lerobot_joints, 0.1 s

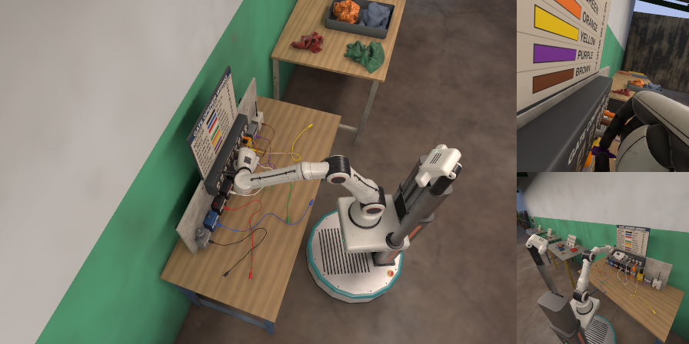R joints 4 29 82 -91 92 110, 705 -271 249, 31 -44 -84, -41 -86 30, 0, tips 24 52 155, 26 80 157, 10 64 89, -14 61 80, -31 59 72. Torso joints 466. Base. Camera 560 721 1819, 2 -50 -87, -100 5 -5
{"j1.pos": 3.6, "j2.pos": 28.9, "j3.pos": 81.6, "j4.pos": -90.6, "j5.pos": 92.4, "j6.pos": 110.0, "grip.pos": 0, "thumb_x.pos": 23.8, "thumb_y.pos": 52.0, "thumb_z.pos": 154.6, "index_x.pos": 26.0, "index_y.pos": 79.8, "index_z.pos": 156.9, "middle_x.pos": 9.6, "middle_y.pos": 64.1, "middle_z.pos": 89.3, "ring_x.pos": -14.3, "ring_y.pos": 61.1, "ring_z.pos": 79.7, "little_x.pos": -31.2, "little_y.pos": 59.3, "little_z.pos": 72.2, "t1.pos": 466.4, "forward.pos": 0.0, "left.pos": 0.0, "turn_left.pos": 0.0}

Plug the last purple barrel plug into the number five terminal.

{"j1.pos": 3.6, "j2.pos": 29.9, "j3.pos": 80.0, "j4.pos": -90.7, "j5.pos": 92.6, "j6.pos": 109.3, "grip.pos": 0, "thumb_x.pos": 26.9, "thumb_y.pos": 68.9, "thumb_z.pos": 146.7, "index_x.pos": 28.8, "index_y.pos": 63.8, "index_z.pos": 147.9, "middle_x.pos": 9.6, "middle_y.pos": 64.1, "middle_z.pos": 89.6, "ring_x.pos": -14.4, "ring_y.pos": 61.2, "ring_z.pos": 79.8, "little_x.pos": -30.4, "little_y.pos": 59.3, "little_z.pos": 72.5, "t1.pos": 466.5, "forward.pos": 0.2, "left.pos": -0.1, "turn_left.pos": 0.0}
